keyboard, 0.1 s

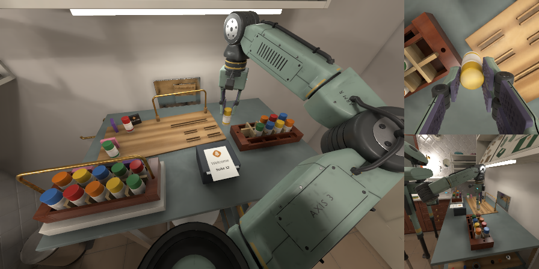R 101 283 445, 0 100 0, -95 0 32, 28. Base. Head -8 43. Camera 419, 0 68 73, 100 0 0

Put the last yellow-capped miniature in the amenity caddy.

> d23 r2 w2 e3 x4
